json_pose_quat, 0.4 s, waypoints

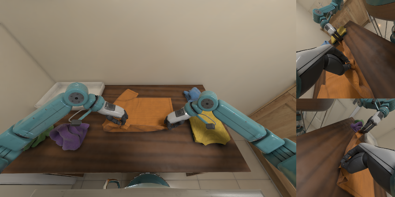R 380 -127 864, -1 0 -100, 0 100 0, 0, tips 16 46 121, 23 56 125, 3 53 123. L 380 139 912, 0 0 -100, -9 100 0, 0, tips 19 -45 121, 22 -59 125, 5 -53 123. Base. Head 0 49. Camera 149 0 1353, 66 0 -75, 0 -100 0
{"right": {"position": [0.380, -0.127, 0.864], "rotation": [0.004, 0.001, -1.000, 0.001], "gripper": 0.000, "thumb": [0.016, 0.046, 0.121], "index": [0.023, 0.056, 0.125], "middle": [0.003, 0.053, 0.123]}, "left": {"position": [0.380, 0.139, 0.912], "rotation": [0.002, -0.044, 0.999, 0.002], "gripper": 0.000, "thumb": [0.019, -0.045, 0.121], "index": [0.022, -0.059, 0.125], "middle": [0.005, -0.053, 0.123]}, "base": [0.000, 0.000, 0.000], "head": [-0.001, 0.849]}

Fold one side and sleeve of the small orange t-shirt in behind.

{"right": {"position": [0.384, -0.127, 0.863], "rotation": [0.030, 0.001, -1.000, 0.001], "thumb": [0.020, 0.073, 0.106], "index": [0.019, 0.032, 0.113], "middle": [0.004, 0.044, 0.119]}, "left": {"position": [0.391, 0.139, 0.910], "rotation": [-0.011, -0.035, 0.999, 0.003], "thumb": [0.020, -0.072, 0.106], "index": [0.019, -0.034, 0.113], "middle": [0.005, -0.046, 0.119]}, "head": [0.001, 0.850]}
